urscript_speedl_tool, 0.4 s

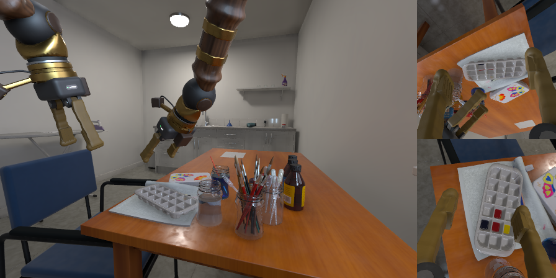R -134 94 495, -54 70 46, 65 1 76, 68. L -266 46 376, 13 96 24, -87 0 49, 90. Camera 286, 0 11 99, 100 -1 0

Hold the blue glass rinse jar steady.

halt
